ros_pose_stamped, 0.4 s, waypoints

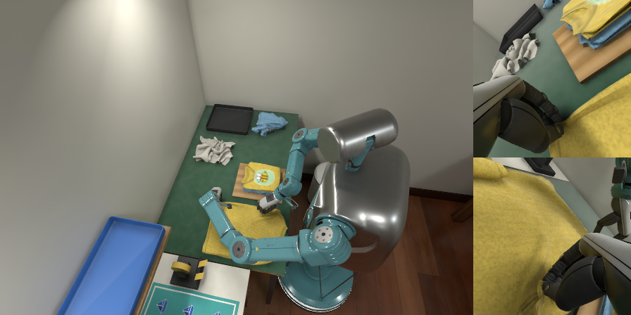R 335 28 15, 0 1 -100, 86 51 0, 0, tips 14 45 120, 18 56 123, 4 55 122. L 579 75 13, -1 2 -100, -42 91 2, 0, tips 16 -44 121, 22 -56 124, 4 -55 123. Base. Camera 164 594 1195, 30 -54 -78, -90 -43 -5
right_pose: {position: {x: 0.3351, y: 0.0279, z: 0.0154}, orientation: {x: -0.493, y: -0.870, z: -0.003, w: 0.000}}
right_gripper: {position: 0.0000}
right_thumb: {thumb_x: 0.0144, thumb_y: 0.0452, thumb_z: 0.1202}
right_index: {index_x: 0.0175, index_y: 0.0564, index_z: 0.1235}
right_middle: {middle_x: 0.0042, middle_y: 0.0550, middle_z: 0.1222}
left_pose: {position: {x: 0.5788, y: 0.0746, z: 0.0131}, orientation: {x: 0.214, y: -0.977, z: -0.010, w: 0.001}}
left_gripper: {position: 0.0000}
left_thumb: {thumb_x: 0.0160, thumb_y: -0.0440, thumb_z: 0.1209}
left_index: {index_x: 0.0220, index_y: -0.0561, index_z: 0.1237}
left_middle: {middle_x: 0.0040, middle_y: -0.0548, middle_z: 0.1227}
base: {forward: 0.0000, left: 0.0000, turn_left: 0.000}

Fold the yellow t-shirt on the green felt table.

right_pose: {position: {x: 0.3352, y: 0.0268, z: 0.0122}, orientation: {x: -0.494, y: -0.869, z: -0.001, w: 0.000}}
right_thumb: {thumb_x: 0.0195, thumb_y: 0.0682, thumb_z: 0.1084}
right_index: {index_x: 0.0192, index_y: 0.0356, index_z: 0.1147}
right_middle: {middle_x: 0.0042, middle_y: 0.0490, middle_z: 0.1202}
left_pose: {position: {x: 0.5776, y: 0.0783, z: 0.0085}, orientation: {x: 0.214, y: -0.977, z: -0.012, w: 0.002}}
left_thumb: {thumb_x: 0.0189, thumb_y: -0.0689, thumb_z: 0.1087}
left_index: {index_x: 0.0197, index_y: -0.0358, index_z: 0.1151}
left_middle: {middle_x: 0.0045, middle_y: -0.0466, middle_z: 0.1200}
